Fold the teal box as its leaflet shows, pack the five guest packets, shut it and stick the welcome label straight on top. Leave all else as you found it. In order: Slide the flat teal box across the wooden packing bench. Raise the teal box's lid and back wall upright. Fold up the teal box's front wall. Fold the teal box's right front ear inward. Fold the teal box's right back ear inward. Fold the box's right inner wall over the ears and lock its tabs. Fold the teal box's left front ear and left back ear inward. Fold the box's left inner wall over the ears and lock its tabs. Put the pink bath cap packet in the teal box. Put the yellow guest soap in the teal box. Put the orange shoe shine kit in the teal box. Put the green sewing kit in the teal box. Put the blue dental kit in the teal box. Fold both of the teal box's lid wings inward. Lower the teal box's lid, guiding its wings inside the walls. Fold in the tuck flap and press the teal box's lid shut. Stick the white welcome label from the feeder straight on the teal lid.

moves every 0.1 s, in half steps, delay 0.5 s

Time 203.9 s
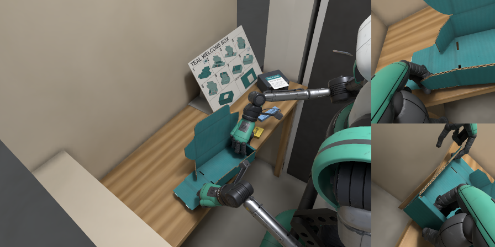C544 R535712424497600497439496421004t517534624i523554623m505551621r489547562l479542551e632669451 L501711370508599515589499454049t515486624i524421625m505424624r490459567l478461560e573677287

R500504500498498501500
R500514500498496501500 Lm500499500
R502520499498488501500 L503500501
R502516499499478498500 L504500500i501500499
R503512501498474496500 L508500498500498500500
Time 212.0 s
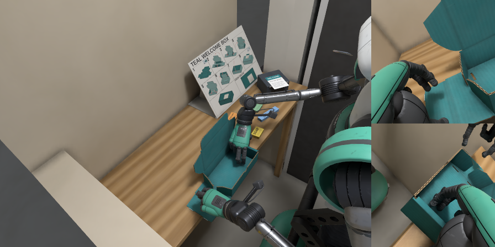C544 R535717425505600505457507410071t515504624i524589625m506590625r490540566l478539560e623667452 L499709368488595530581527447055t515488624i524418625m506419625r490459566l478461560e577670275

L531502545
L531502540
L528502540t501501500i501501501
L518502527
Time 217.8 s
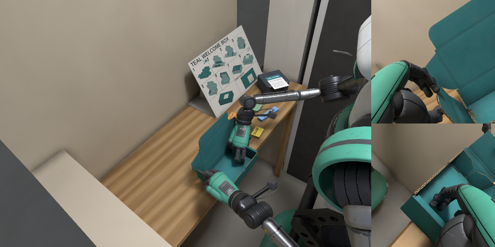C544 R535717425504600505457506410071t515504624i524589625m506591625r490540566l478539560e623667452 L503693377469580551556558441025t515470623i523431624m506431624r491460562l479460556e577664267

Lt502498500
Lt502497500
Rm500500499 Lt502496500
Rm500499499 Lt501495500
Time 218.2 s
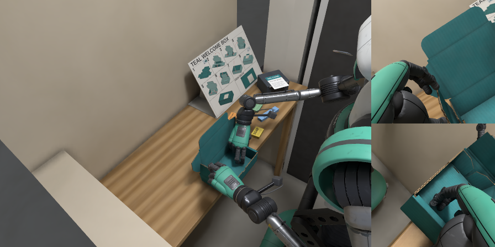C544 R535717425504600505457506410071t515504624i524589625m506591625r490540566l478539560e623667452 L506691381469578554553561441046t514487624i524426625m506426625r490460566l479461560e578665269

R503506501503500496500 L505500506t501495500
R505512502505498493500m500499500 L520498522499504503500t501495500
R510518502509498491500 L531500536497506504500t501495500
R511520504 L532510542486502498500
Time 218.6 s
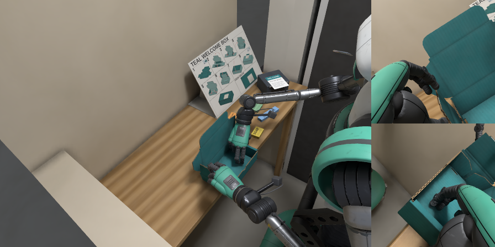C544 R534717425503600504457505410071t515504624i524589625m507592627r490540566l478539560e623667452 L506691381470579554553561441047t515487624i524426625m506426625r490460566l479461560e578665269

L522520540475498490500
R509520505m501498502 L513526536467496483500
L507528528466496481500
L502526521465496479500
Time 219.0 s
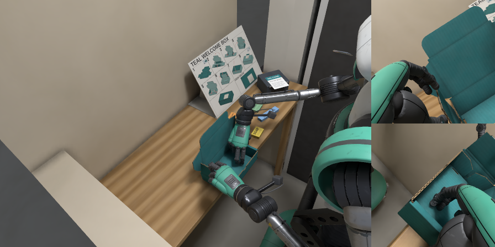C544 R534717425505600506457507410071t515504624i524589625m507591625r490540566l478539560e622667452 L508691382469579554552561440043t515483625i524426625m506426625r490460566l479461560e579666270

L498524514467494478500t503501500
Rm501497503 L495522512467494478500
L495520509470494479500t502503500
L495516509473496482500
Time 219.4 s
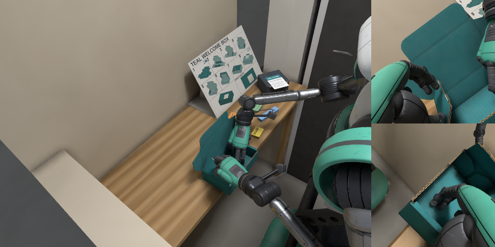C544 R535717425505600507457509410072t515504624i523590625m506592624r490540566l478539560e622667452 L513695389474587542555549432039t514479624i524426625m506426625r490460566l479461560e579672279

Rm502497503 L498514505480498487500t501505501
L497508504490498494500t501505501
Rm502496503 Lt500505501
hold
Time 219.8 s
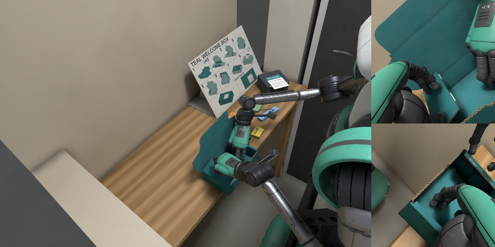C544 R535717425505600507457508410071t515504624i523590625m506591624r490540566l478539560e622667452 L513700391486597520563524426037t515477624i524426625m506426625r490460566l479461560e573678291

Lt499504500
Lt499505500i500499500m500499500
L498502501496504497500t499511500i500494500m500494500
L496500497490510494500t499518500i500488500m500488500
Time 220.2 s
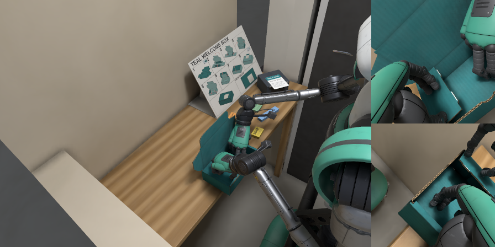C544 R534717425505600507457508410071t515504624i524590625m506591625r490540566l478539560e622667452 L513703392495600506566508425039t516479624i524426625m506426625r490460566l479461560e568681299

L491498495484518490500t499518499m500489500
Rm502496502 L488496495480524487500t500507500i500491500
L488496495480528487500t500498500i500494500
L489496492483532488500t500495500
L489498492489536492500t500496500
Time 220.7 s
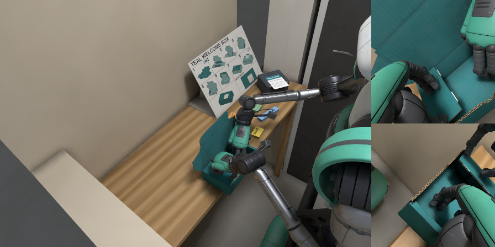C544 R534717425505600506457508410071t515504624i524590625m506591625r490540566l478539560e622667452 L513702392496600505566507425045t516483624i524424625m506424625r490460566l479461560e568681299

L491500491496540495500
Rm501496501 L493500490500540500500i500501500
L493500490503540501500i500502500
L493502490502538499500i500503500
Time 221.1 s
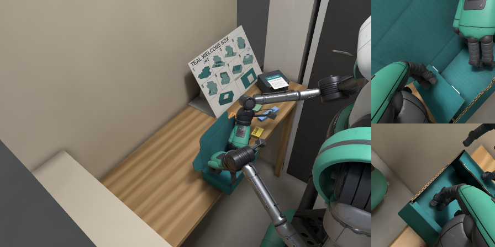C544 R534717425505600507457508410071t515504624i524590625m506590625r490540566l478539560e622667452 L512702390503600493554493416070t515498624i524413625m506413625r490460566l479461560e558681302

L493502490500538500500i500503500
L492500493502538499500i500503500
L491502495504540498500
L492504497507540496500i500502500
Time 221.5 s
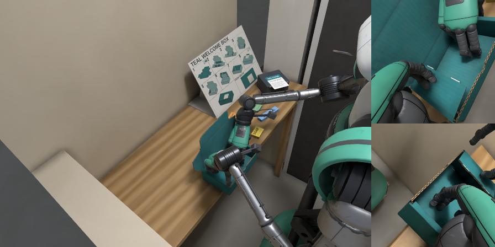C544 R534717425505600507457508410071t515504624i524590625m506590625r490540566l478539560e622667452 L510701388503599488527488404068t515494624i524410625m506413625r490460566l479461560e549678300

L490506498508538498500
Rm502495502 L491506500510538497500i500502501
L492504502510538497500
L491504500509538496500
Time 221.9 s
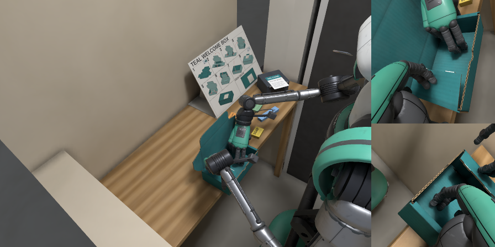C544 R534717425505600507457508410071t515504624i524590625m506591625r490540566l478539560e622667452 L509701386500599488503488401066t515494624i524412625m506413625r490460566l479461560e545676298

L489506501509538496500
Rm502495503 L491506500511536495500
L492508502514534493500i501500500
L493510499522528489500
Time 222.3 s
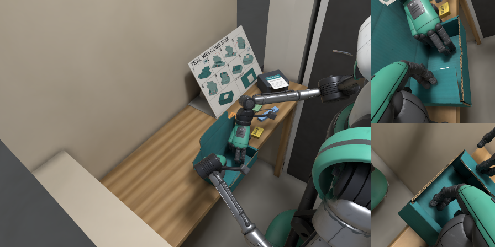C544 R534717425505600507457508410071t515504624i524590625m506591625r490540566l478539560e622667452 L507702385499600495473495404066t515494624i523414626m506413625r490460566l479461560e539673297

L493514499525520483500i501500499e508508512
L496514500524512481500
Rm501496502 L498512501519508484500i500500499
L498508501511504490500
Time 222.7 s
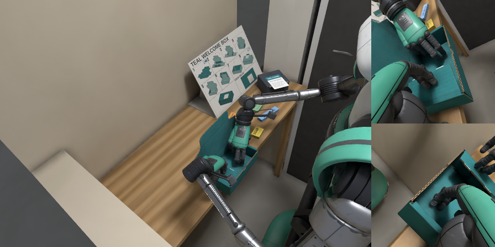C544 R534717425505600507457508410071t515504624i524590625m507590625r490540566l478539560e622667452 L505703386502600503449504414065t515494624i523414626m506413625r490460566l479461560e535671299

Li499499500
L501502502500500500500
Rm501496501
hold
